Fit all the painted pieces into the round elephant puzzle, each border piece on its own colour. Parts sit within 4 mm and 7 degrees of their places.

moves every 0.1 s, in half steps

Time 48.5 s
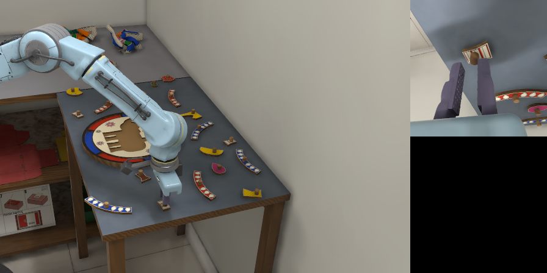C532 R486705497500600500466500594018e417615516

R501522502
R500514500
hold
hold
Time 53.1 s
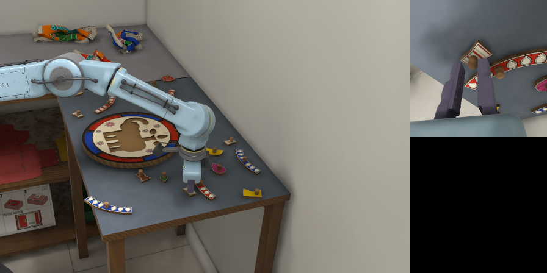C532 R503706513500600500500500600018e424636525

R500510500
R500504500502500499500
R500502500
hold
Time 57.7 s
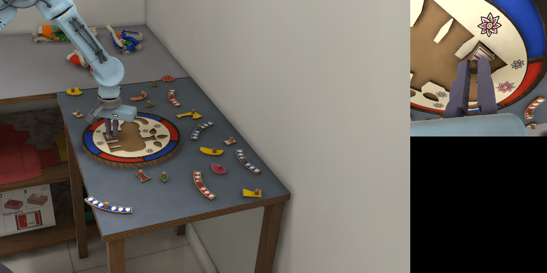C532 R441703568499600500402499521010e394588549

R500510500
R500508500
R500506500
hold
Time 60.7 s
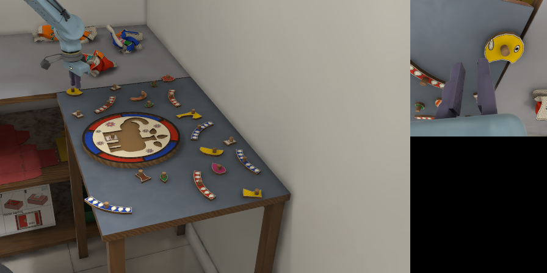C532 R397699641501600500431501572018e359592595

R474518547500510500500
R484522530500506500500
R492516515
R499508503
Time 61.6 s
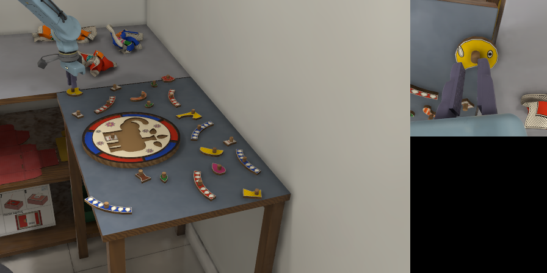C532 R393703648501600500435501576018e357597601

R499518503
R500520500
R500518500
R500512500
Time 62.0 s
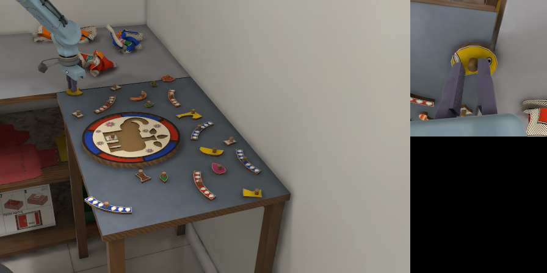C532 R393707649501600501435500576018e358599602

hold
R500500500
R500500500500500500482
hold
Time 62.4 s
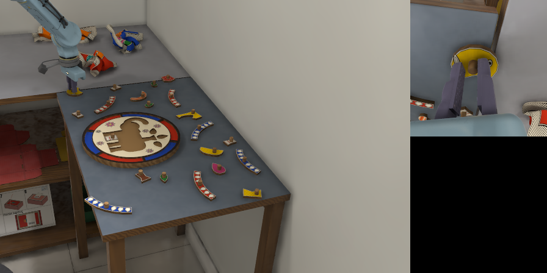C532 R393708649501600501435500576017e359600602

hold
hold
hold
hold
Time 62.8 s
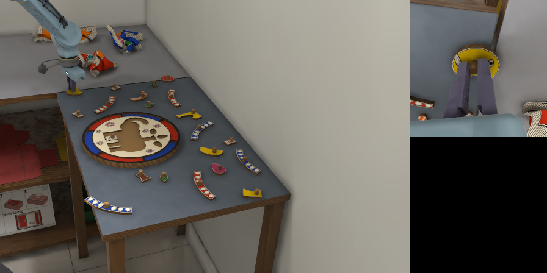C532 R393708649501600501435500576010e359600602

R502476499
R503454496500504500500
R516444483500514500500
R531452469498526501500
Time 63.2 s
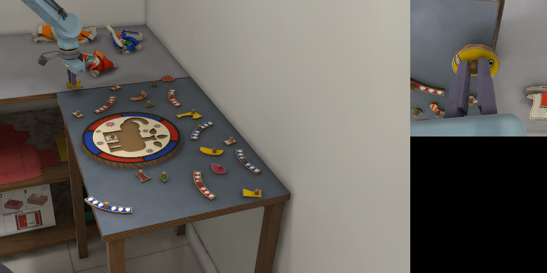C532 R396699646501600501441500580010e357595599

R544470458500532500500
R547488456500536500500
R547500456500538500500
R547502456500536500500
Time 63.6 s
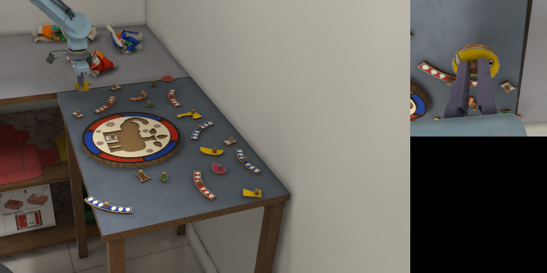C532 R406696637500600501465500594010e360592594

R546500454500536500500
R546500454500536500500
R546500454500536500500
R548500453500538500500
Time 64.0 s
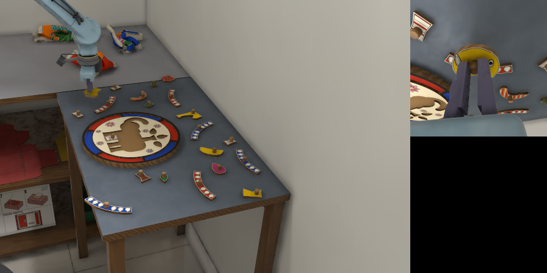C532 R416696626500600501492499600010e365592591

R547500456500536500500
R545500457499536498500e514506497
R546500454499536498500e515506499
R546500454500538500500
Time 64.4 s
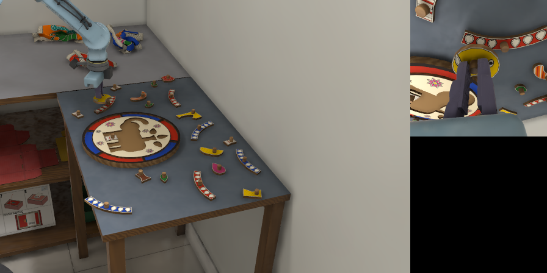C532 R426696617501600500520499598010e369593590

R548500453500538500500
R546502454500536500500
R545500452500536500500
R547500452500536500500
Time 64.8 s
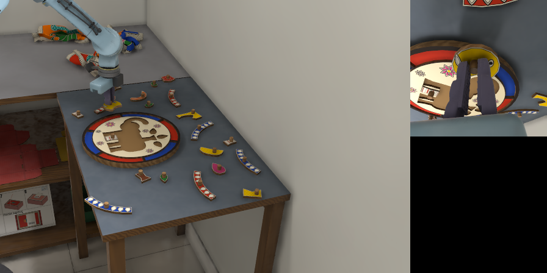C532 R437696606501600500546499589010e374594588

R546500454500536500500
R546500454500536500500
R545500452500536500500
R545500455500536500500
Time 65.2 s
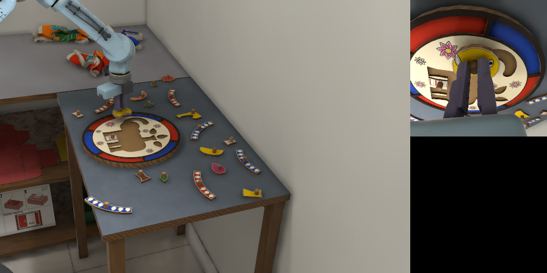C532 R447696596501600500569499573010e380597586

R539506462499530498500
R531512469499524498500
R522520478500518500500
R512526487500510500500
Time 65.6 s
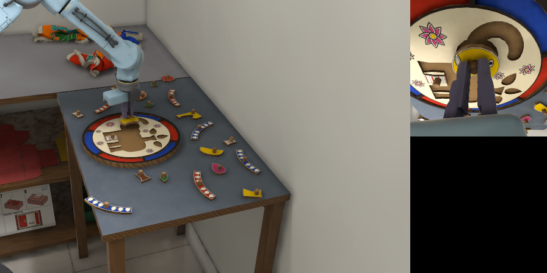C532 R453700590501600500580499560010e385601585

R504520496500504500500
R501508497
R500504500
hold
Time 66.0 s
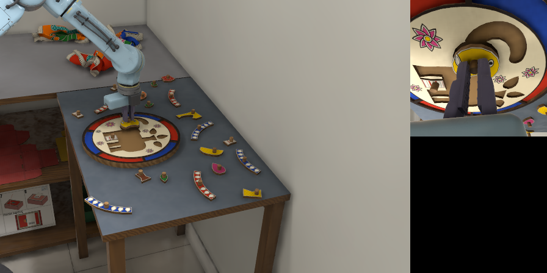C532 R453702590501600500580499559010e387603585

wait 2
R500502500
R498506501
R498510501
R500512500
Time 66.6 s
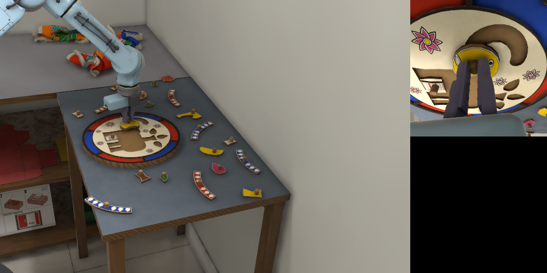C532 R453703590501600500580499559010e387603585

R502510499
hold
hold
R500500500
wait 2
R500500500500500500510
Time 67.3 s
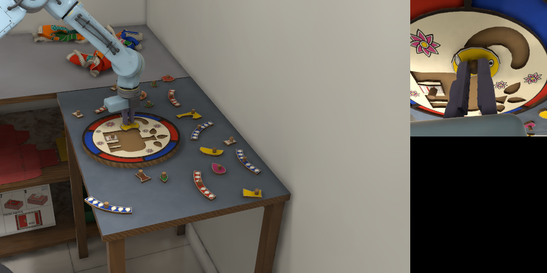C532 R453704590501600500580499559010e388604586

R500500500500500500507
hold
hold
hold
hold
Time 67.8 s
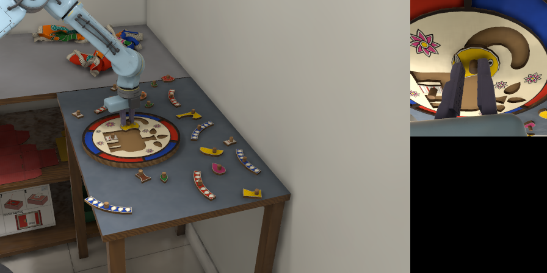C532 R453704590501600500580499559018e388604586

R501482502
R503466510501502502500
R508466543507510505500
R515480578513520509500
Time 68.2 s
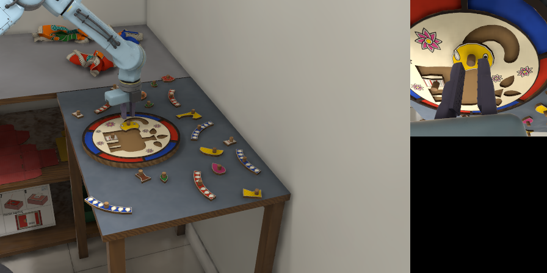C532 R454699594500600502582499557018e387603585

R517490601519524511500
R519496605522526512500
R520500606523528511500
R519502609523528511500
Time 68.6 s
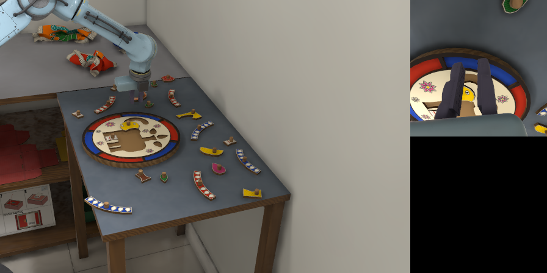C532 R458697616493598518592499540018e390611589

R518502607524528508500
R520502606523528506500
R519500609525528505500
R519500609527528504500
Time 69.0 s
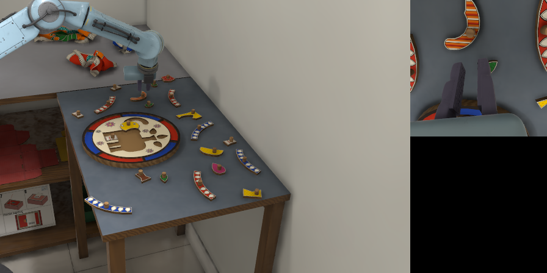C532 R462697640493593536598500520018e394623592

R519500605526526503500
R518502603523526502500
R516506590521524501500
R515508578519520497500
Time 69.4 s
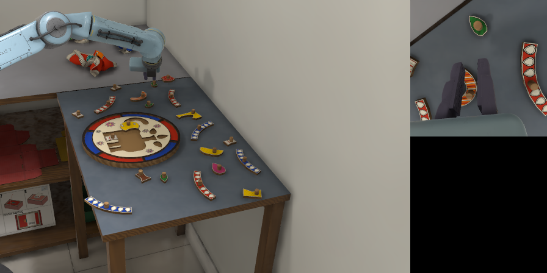C532 R465698661499586552600500501018e397635596

R512516555514514497500
R507520537511510499500
R506514517
R503506505
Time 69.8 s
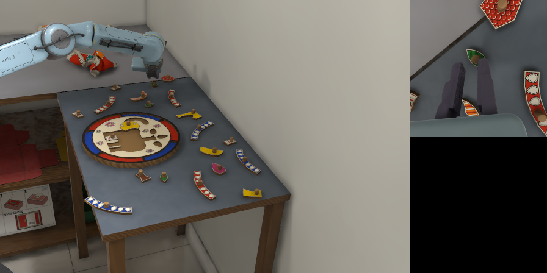C532 R467701670504582558600500493018e398643597

R500502500
R500502500
hold
hold
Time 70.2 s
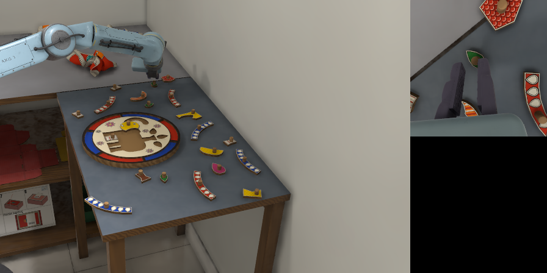C532 R467701670504581558600500494018e398643597

R503504505
R504508512
R503520510
R502526504
